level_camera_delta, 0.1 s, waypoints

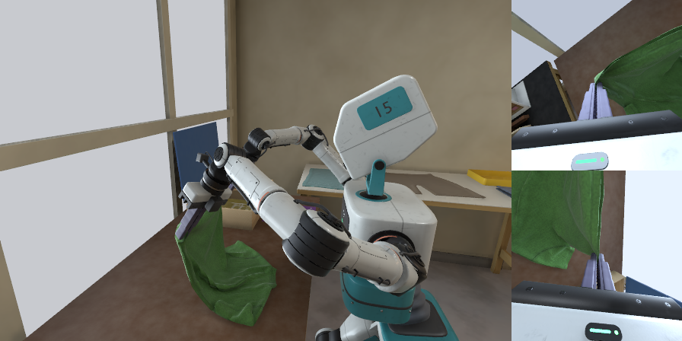R -122 368 966, -52 84 14, -74 -53 41, 3. L -196 366 678, -53 84 13, 57 24 79, 3. Base. Camera 631, 0 27 96, 100 0 0

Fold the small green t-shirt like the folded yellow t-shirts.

R502499501500500500501 L501499500500500500502 B500500500
